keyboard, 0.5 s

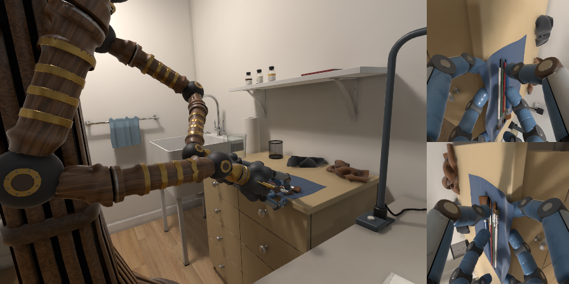R 212 322 712, 75 51 42, -66 61 44, 42, tips 0 -27 179, 33 1 179, 1 34 180, -30 0 179. L 129 321 863, 76 51 41, -2 -61 79, 40, tips 0 27 179, 37 -1 180, 0 -32 179, -29 0 179. Base. Camera 494, -1 18 98, 100 7 0

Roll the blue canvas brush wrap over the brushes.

R> x23 thumb 0 9 0 index -6 0 0 middle 0 -8 0 ring 7 0 0 L> x16 thumb 0 -8 0 index -4 0 0 middle 0 6 0 ring 7 0 0
